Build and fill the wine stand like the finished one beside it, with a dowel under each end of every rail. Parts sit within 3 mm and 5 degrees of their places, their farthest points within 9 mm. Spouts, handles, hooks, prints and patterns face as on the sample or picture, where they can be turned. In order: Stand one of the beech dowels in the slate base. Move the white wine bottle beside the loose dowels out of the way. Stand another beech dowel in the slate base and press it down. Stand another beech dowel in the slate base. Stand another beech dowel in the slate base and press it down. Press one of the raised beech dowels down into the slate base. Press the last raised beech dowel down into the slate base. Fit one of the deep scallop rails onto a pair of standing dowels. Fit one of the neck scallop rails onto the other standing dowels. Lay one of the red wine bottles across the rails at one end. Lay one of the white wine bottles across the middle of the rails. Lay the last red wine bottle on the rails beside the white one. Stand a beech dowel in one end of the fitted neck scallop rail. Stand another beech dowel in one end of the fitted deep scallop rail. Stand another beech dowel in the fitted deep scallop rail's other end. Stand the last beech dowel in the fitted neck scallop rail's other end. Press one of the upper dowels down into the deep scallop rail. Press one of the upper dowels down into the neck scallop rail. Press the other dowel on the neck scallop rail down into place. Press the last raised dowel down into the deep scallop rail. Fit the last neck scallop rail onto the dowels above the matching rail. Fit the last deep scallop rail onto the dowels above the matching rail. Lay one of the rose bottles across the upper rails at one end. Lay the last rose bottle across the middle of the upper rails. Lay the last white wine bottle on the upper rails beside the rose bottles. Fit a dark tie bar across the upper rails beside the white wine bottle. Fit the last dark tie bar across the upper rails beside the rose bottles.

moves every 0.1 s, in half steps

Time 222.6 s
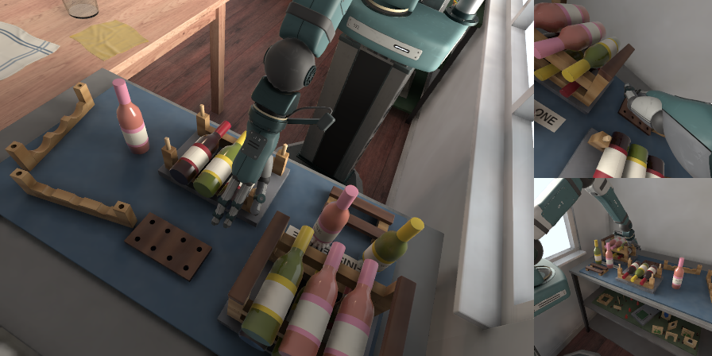C554 R510622328509599514445516418029t556602574i527643598m504649606e554506401

R507506512493500504500t499503499i500503496m500504496
R518514528485500510500t499501500i500502497
R528522546472500518500t498501501i500502498
R539532564464500524500
R548540581456502530500t500500501
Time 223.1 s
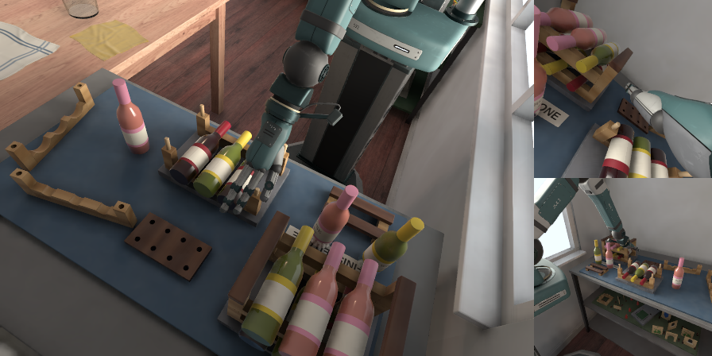C554 R515627336497600496445495417030t555604574i527644597m504653602e556501404

R552546585451502531500t500500501i500501498
R548542578456500530500i500500499
R539538564464500524500t501500500i500499501
R524536539476500516500
R510534518486500509500
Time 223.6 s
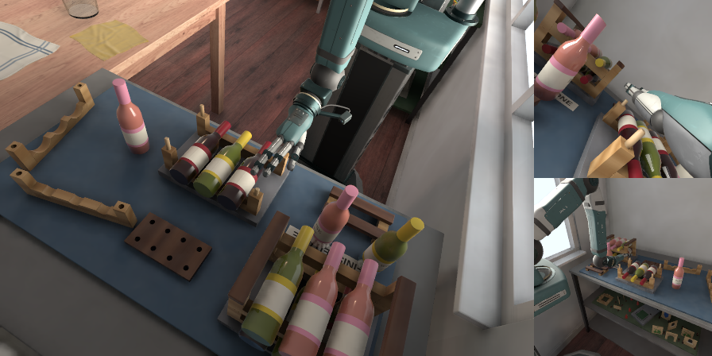C554 R525636352475590463450456426030t556604574i527644596m504653602e550513397

R502530504
R501528501
R500526500
R500524500
R500526500
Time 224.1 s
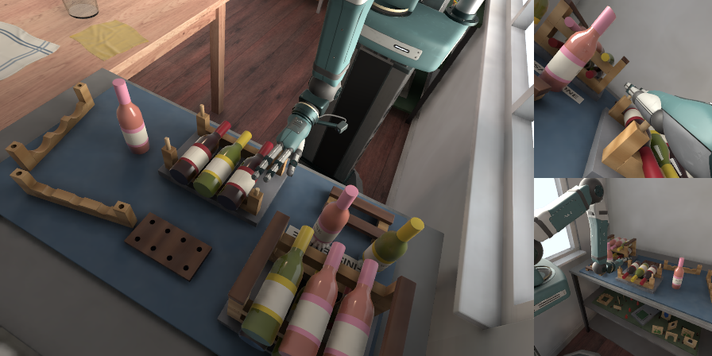C554 R525642352474588461450453427030t556604574i527644597m504653602e548521393

R501530501
R500534503
R500534503
R501528501
hold
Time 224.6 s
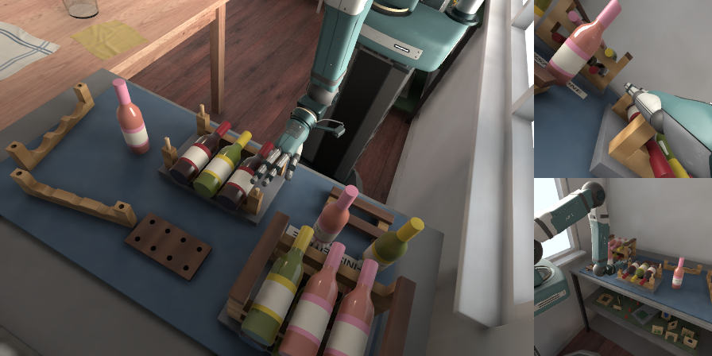C554 R525646353474589462450454427030t556604574i527644597m504653602e547524392

hold
hold
R501506499
R500490500
R487474505496504502500
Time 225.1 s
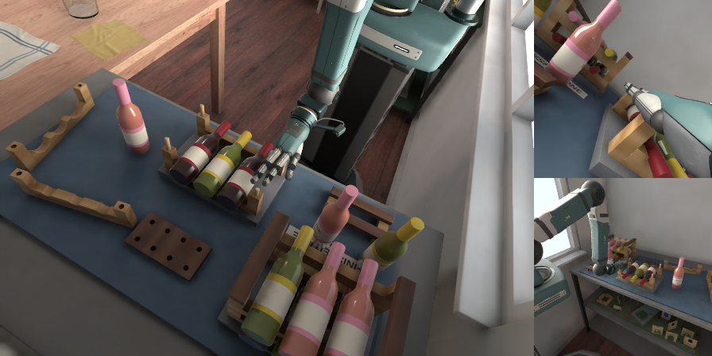C554 R525645353474589463450454426030t556604574i527644597m504653602e547523392

R469460515496508502500
R440466532499516501500
R416480542500522500500
R401488547500524500500
R398490550500524500500
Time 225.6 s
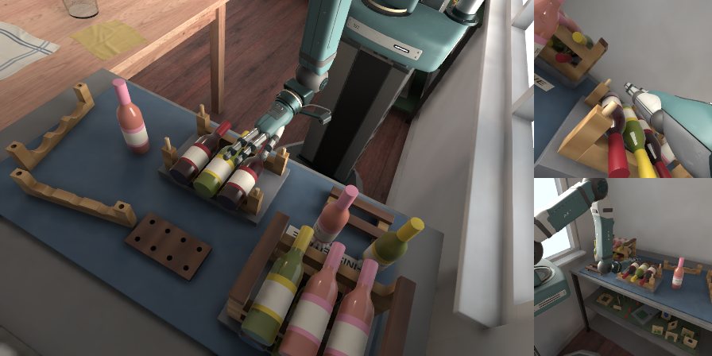C554 R509639361469588465440453435030t556604574i527644597m504653602e541517401

R398490553500524500500
R397490554500524500500
R398490553501522501500
R403490551500522503500
R414494545499518501500
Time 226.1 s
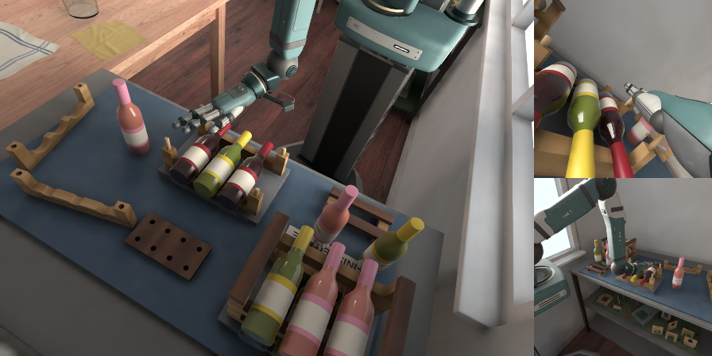C554 R484636373462588472429453448030t556604574i527644597m504653602e531516413

R428498539500516500500
R453508527
R476518516501504501500
R492524506
R497526503
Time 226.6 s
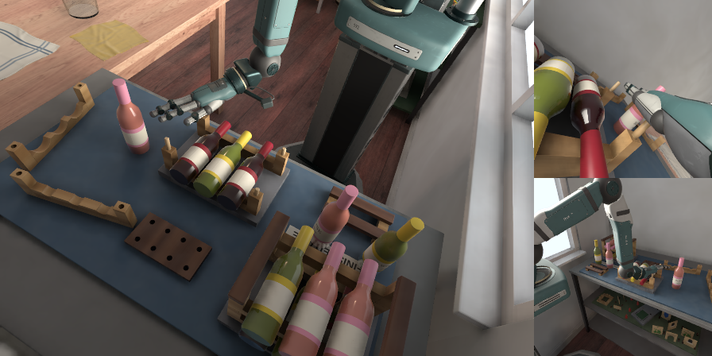C554 R473639379460588476425453453030t556604574i527644597m504653602e527519417

R500524500
R501524501
R501524501
R503528503
R504534501
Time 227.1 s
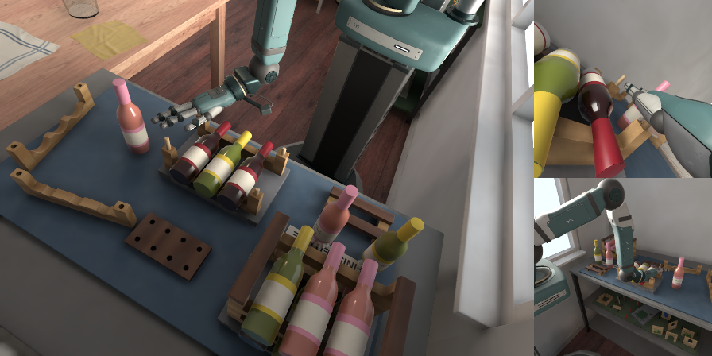C554 R473644380460588476425453453030t556604574i527644597m504653602e524524416

R503536500
R503528500
hold
hold
hold
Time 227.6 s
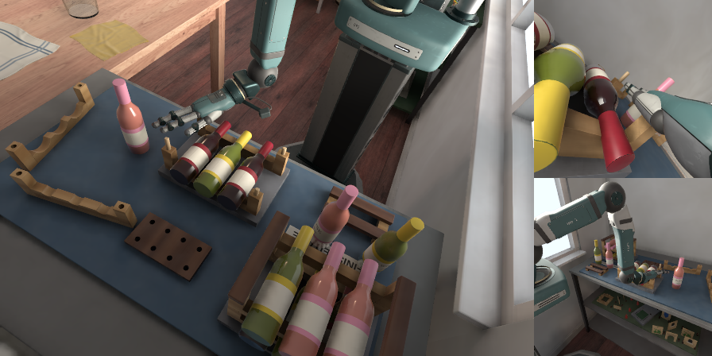C554 R473647380461589476425454453030t556604574i527644597m504653602e524526415

R504502501
R503484500
R501458496
R495438487
R480446457499496501500
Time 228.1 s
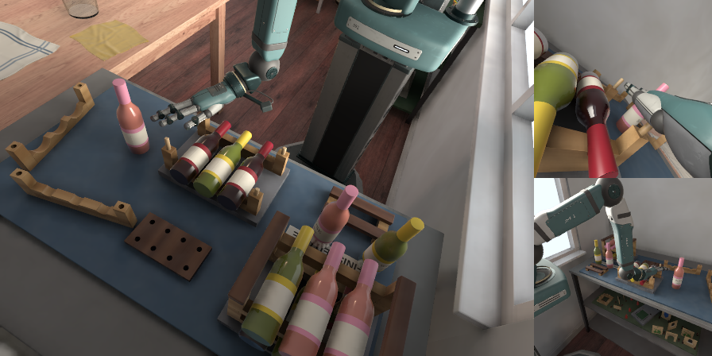C554 R473639379460589476425454453030t556604574i527644597m504653602e527519417

R461468422499492501500
R452488403499490501500
R453496401500490500500
R459498412500492500500
R465502426500494500500
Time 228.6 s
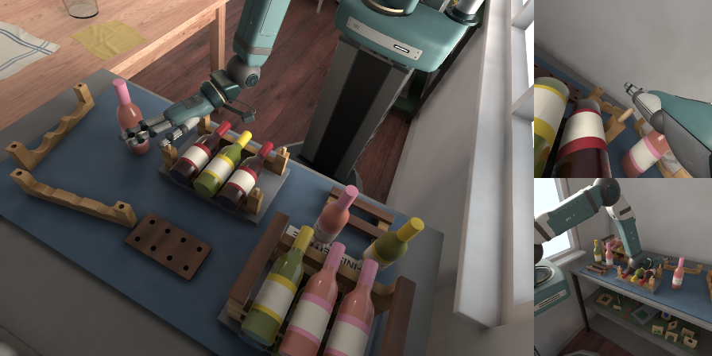C554 R462635357462589473429453447030t556604574i527644597m504653602e529521411

R477512451499496501500
R489522476499498501500
R498526493
R501526499
R500524500
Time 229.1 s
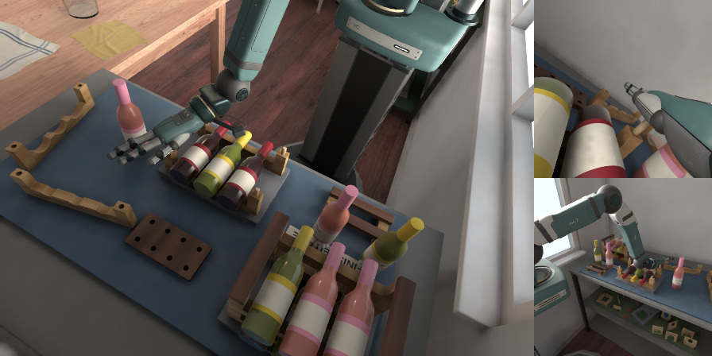C554 R459640350463588471430453446030t556604574i527644597m504653602e528528408

R500524500
R500526500
R503530500
R503536500
R503538500
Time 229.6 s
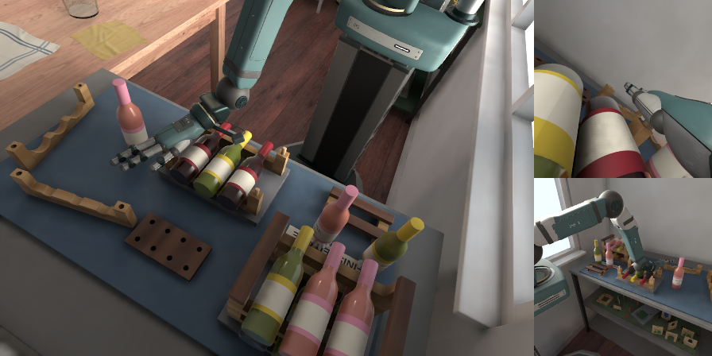C554 R459645350463588471430453446030t556604574i527644597m504653602e526533407

R503530500
hold
hold
R503512500
R503502500
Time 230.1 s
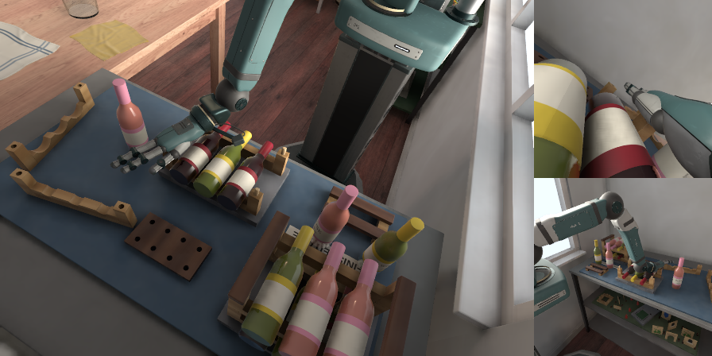C554 R459646350463589472430453446030t556604574i527644597m504653602e526533407

R500484500
R500464500
R500450500
R501450501
R500464500
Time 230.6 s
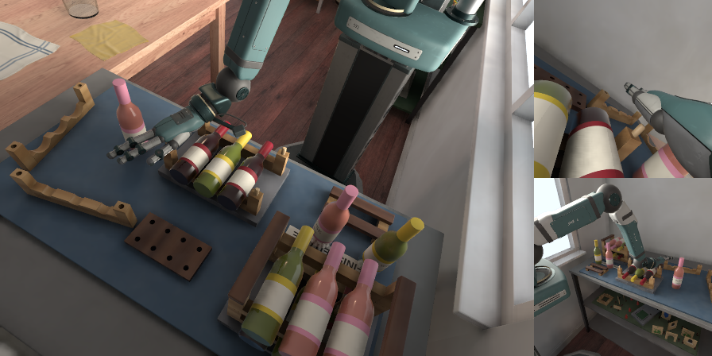C554 R459637350463588471430453446030t556604574i527644597m504653602e528526408

R500476500
R500488500
hold
hold
hold
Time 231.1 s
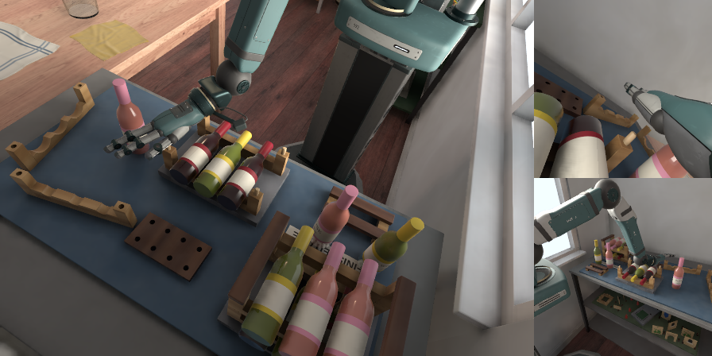C554 R459634350463588471430453446030t556604574i527644597m504653602e529523409

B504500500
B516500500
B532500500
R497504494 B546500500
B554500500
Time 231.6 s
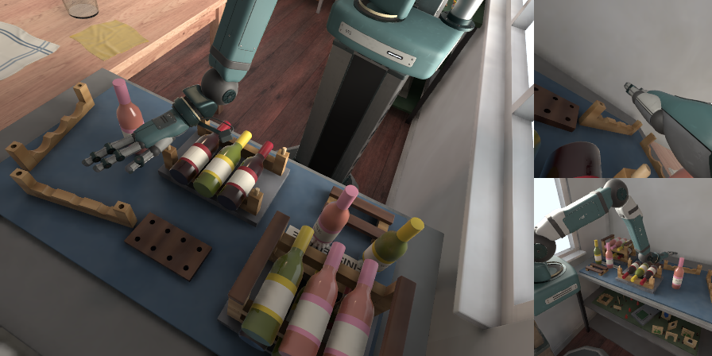C554 R450634339463588471430453446030t556604574i527644597m504653602e523523400

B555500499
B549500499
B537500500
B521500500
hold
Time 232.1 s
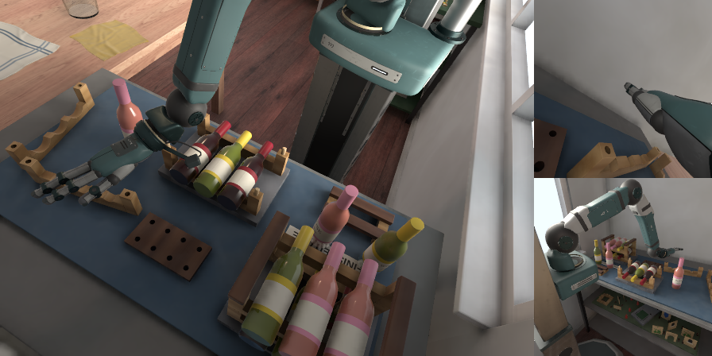C554 R438634324463588472430453446030t556604574i527644597m504653602e509523383

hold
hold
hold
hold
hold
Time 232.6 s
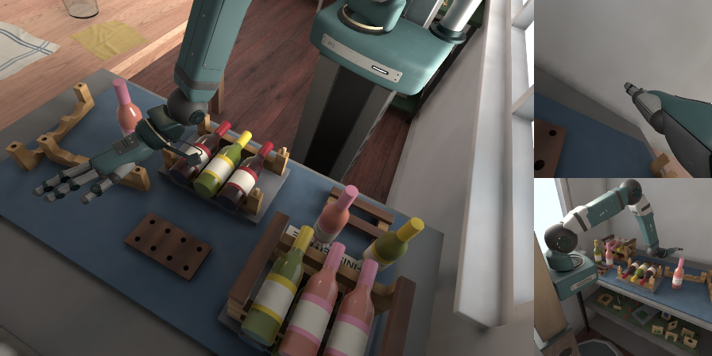C554 R439634324463588471430453446030t556604574i527644597m504653602e509523383

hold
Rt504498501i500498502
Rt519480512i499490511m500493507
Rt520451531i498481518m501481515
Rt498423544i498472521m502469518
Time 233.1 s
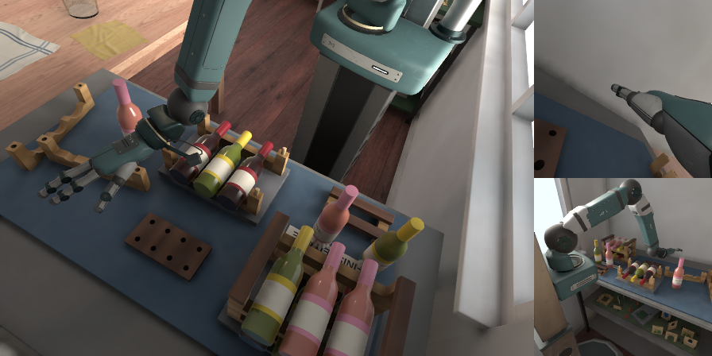C554 R439634324463588471430453446045t576575593i525631610m505641613e509523383

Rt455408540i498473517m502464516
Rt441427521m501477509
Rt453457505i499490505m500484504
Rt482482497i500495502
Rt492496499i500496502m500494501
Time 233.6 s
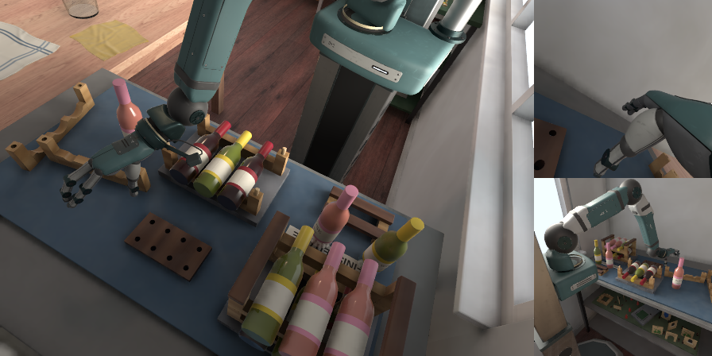C554 R439634324463588471430453446096t519490624i524605624m506607625e509523383

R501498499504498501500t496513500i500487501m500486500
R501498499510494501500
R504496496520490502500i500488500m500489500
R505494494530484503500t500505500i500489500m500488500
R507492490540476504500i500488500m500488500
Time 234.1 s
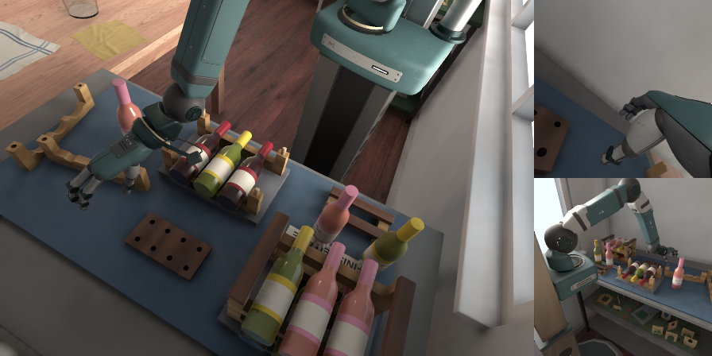C554 R440633324463591483436461433068t515505626i524587626m506589626e511521383

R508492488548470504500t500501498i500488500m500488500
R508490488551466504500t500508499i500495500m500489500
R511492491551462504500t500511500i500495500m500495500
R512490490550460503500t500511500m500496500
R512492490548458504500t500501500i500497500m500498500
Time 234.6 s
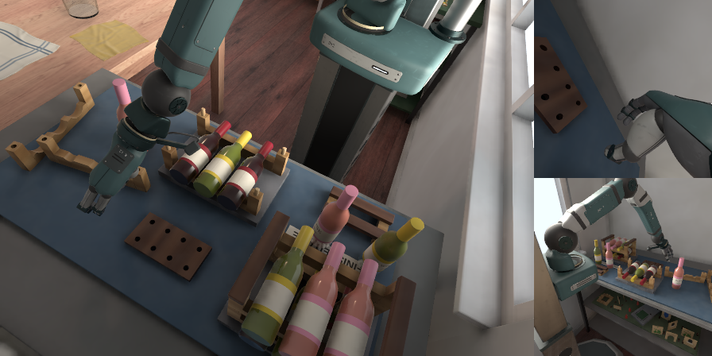C554 R442631322460591512464496407047t515515624i524577626m506577625e514517382

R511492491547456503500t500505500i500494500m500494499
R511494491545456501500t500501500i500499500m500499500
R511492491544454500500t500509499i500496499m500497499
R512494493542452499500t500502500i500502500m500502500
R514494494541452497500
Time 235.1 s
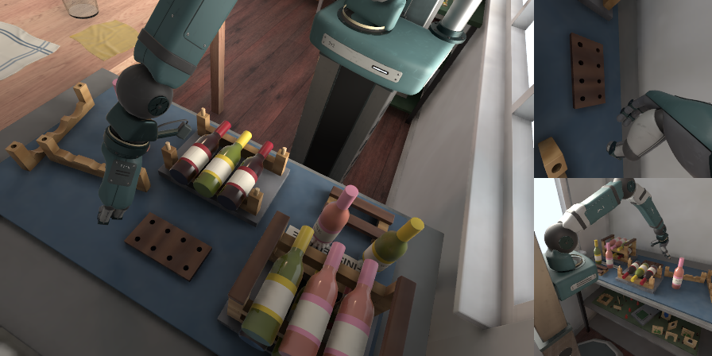C554 R445629321450582527503533406040t515520624i524574625m506574625e516518380

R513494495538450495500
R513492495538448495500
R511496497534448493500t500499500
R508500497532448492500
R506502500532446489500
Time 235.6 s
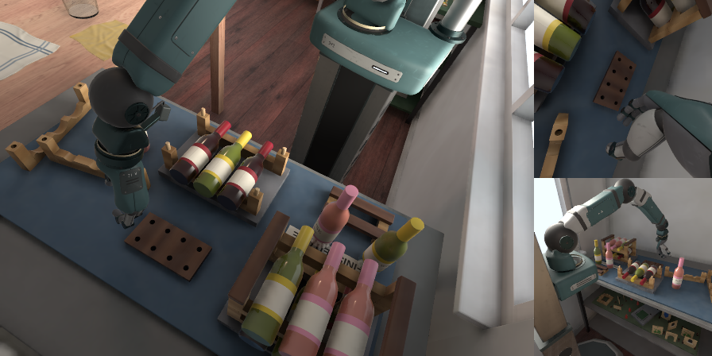C554 R447628320442577527545558432043t515518624i524575626m506576625e516522376

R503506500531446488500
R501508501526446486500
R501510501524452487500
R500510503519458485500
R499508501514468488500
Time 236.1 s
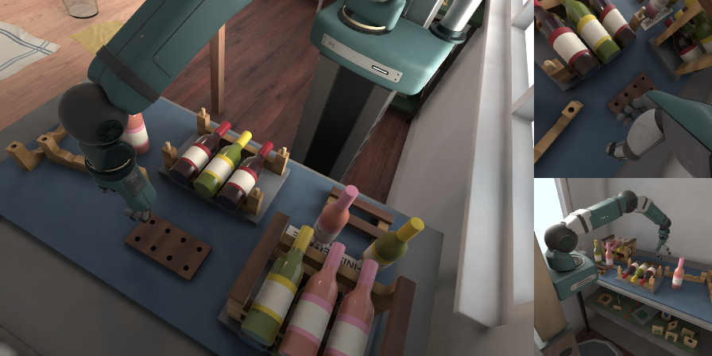C554 R448630320441579518573562471043t515518624i524575626m506576625e513533373

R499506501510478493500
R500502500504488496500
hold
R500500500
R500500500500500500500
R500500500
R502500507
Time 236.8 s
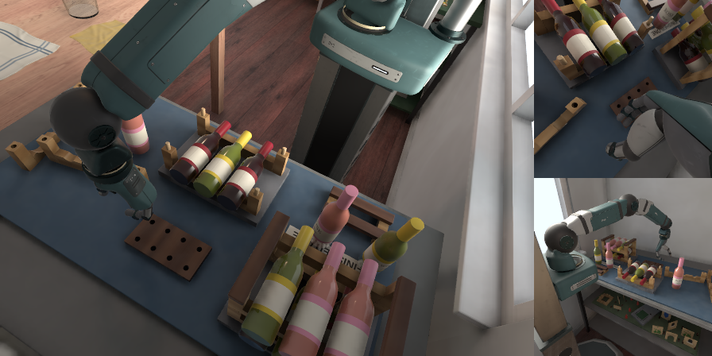C554 R447631320442580516577560479043t515518624i524575626m506576625e513537372

R501498517
R502494532
R503492547500502500500
R506490561
R505490571500502500500
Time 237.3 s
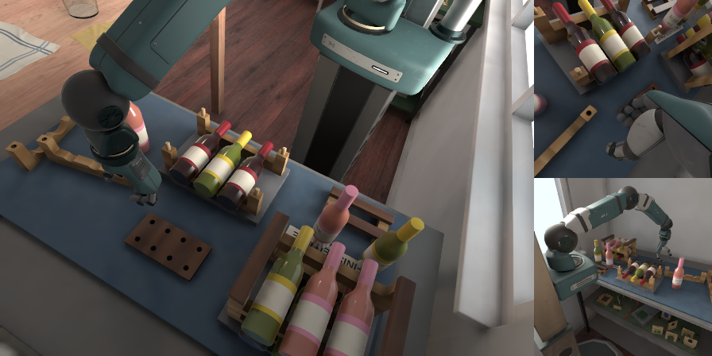C554 R448629329442580516577560478043t515518624i524575626m506576625e513528376

R506494569500502500500
R505498562
R504506545
R502512527
R502514510
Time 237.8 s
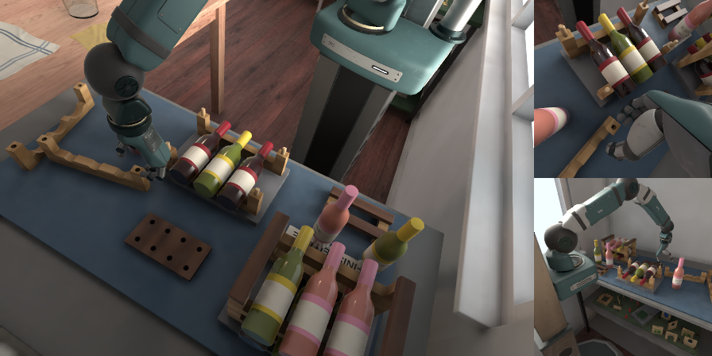C554 R449630343442580516576560478043t515518624i524575626m506576625e512519382

hold
hold
hold
R500512500
R500526500
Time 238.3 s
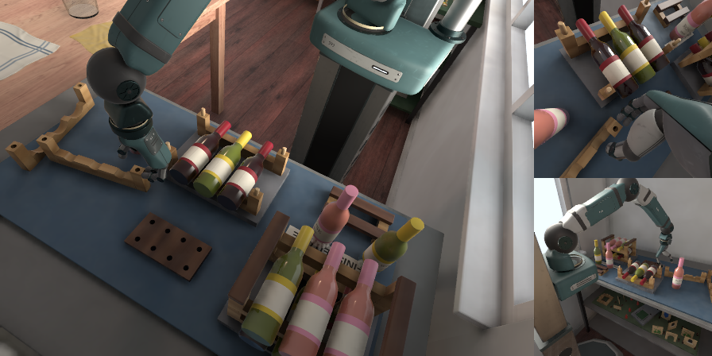C554 R450632343442580517577560478043t515518624i524575626m506576625e512520382

R500538500
R500544500
R501540501
R500530500
R500516500
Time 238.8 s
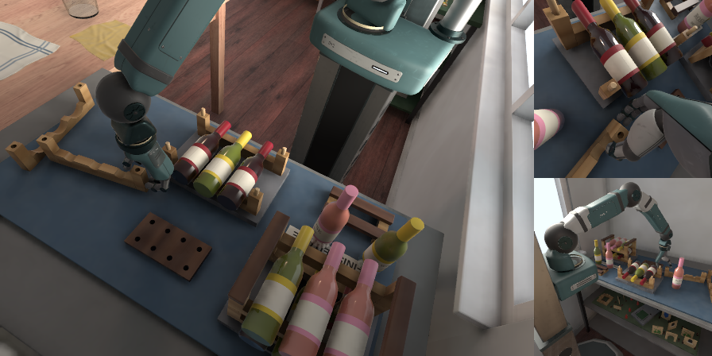C554 R449642343442580517577560478043t515518624i524575626m506576625e510526380

hold
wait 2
Rt500505500i500495500m500496500
hold
Rt500505500i500494500m500496500
Rt500499500i500499500m500496500
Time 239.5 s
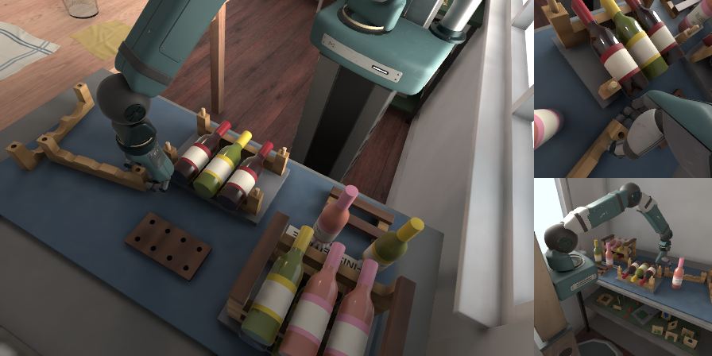C554 R450642343442580517577560478037t515520625i524571626m506571625e510526380

Rm500496501
Rt500502499i500498499m500501500
Rt500506499i500497499m500500499
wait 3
R500492500i500497500
R500484500
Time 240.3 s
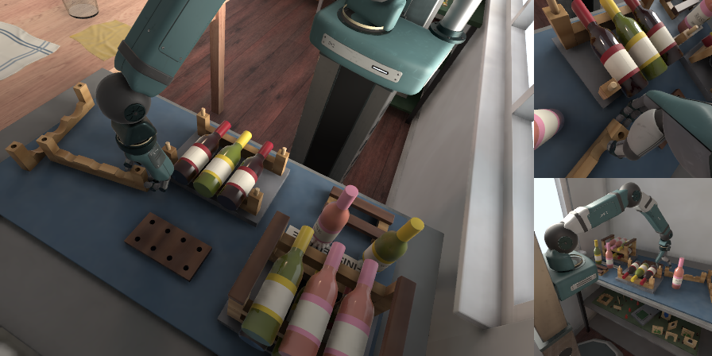C554 R449641343442580517577560478035t515521624i524571625m506572625e510526380

R500476500
R500468500
R500456500
R503448500
R507438496
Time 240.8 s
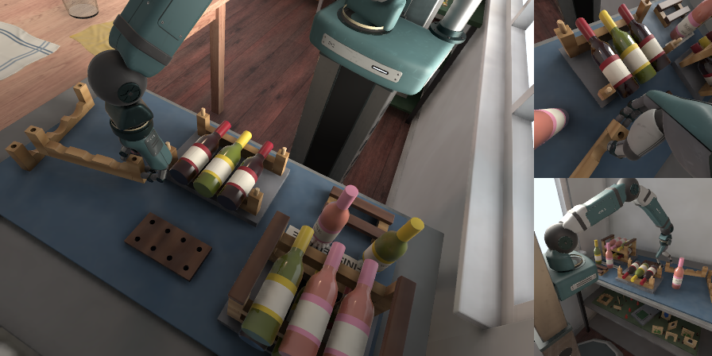C554 R450631343442580517577560478035t515521624i524571626m506572625e512520382

R515432490500502500500
R533432479500504500500
R554436469500506500500
R577450465500508500500
R594462470500508500500t501503500
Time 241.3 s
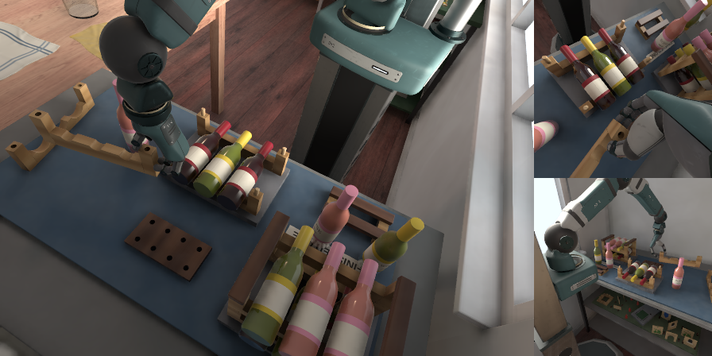C554 R463616336443580519575560474035t515521624i524570626m506572625e521509382

R604470482501508499500
R607472497500508500500
R608474508500508500500
R607474518500508500500
R606476528501506499500
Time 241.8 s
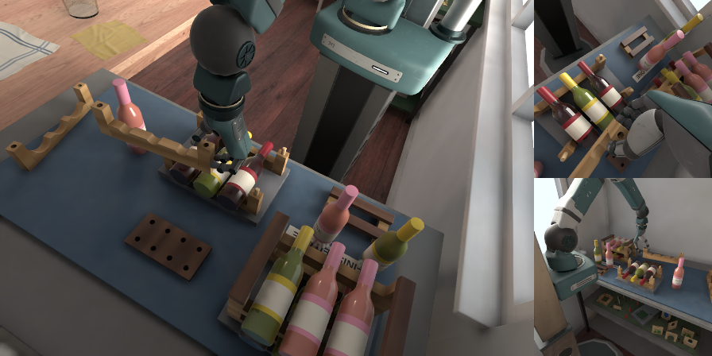C554 R490609337444580523573560469036t515521625i524570626m506572625e536495385

R603478536501506499500
R599478544
R595480551500504500500
R588482552500504500500
R580486553501504499500
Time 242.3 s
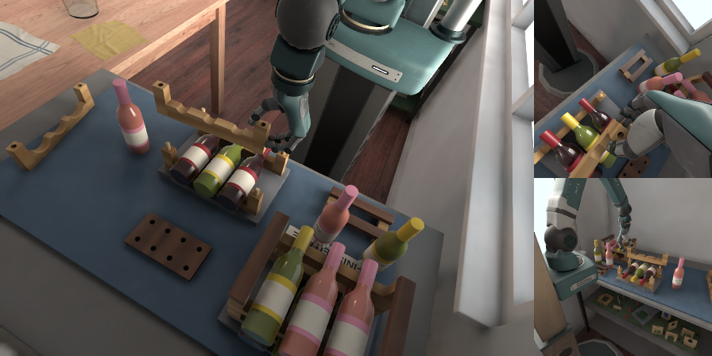C554 R515604349445580524572560466036t515521625i524570626m506572625e551483396

R568490547
R558494543501502499500
R549502535500504500500
R539510528
R523520516501504499500
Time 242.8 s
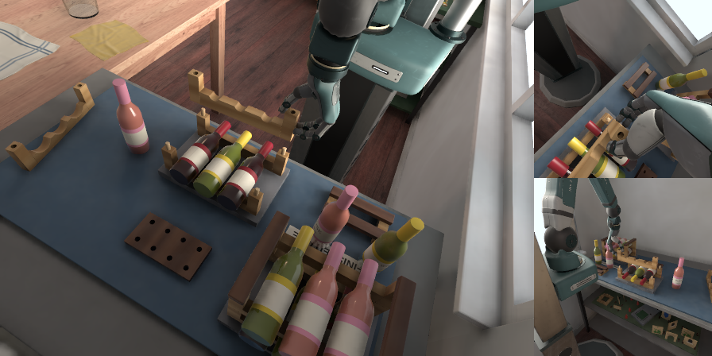C554 R528604359446580526572560465036t515521625i524570626m506572625e559478404

R507524507501504499500
R500522500
R499516499500502500500
R500512500
R500510500
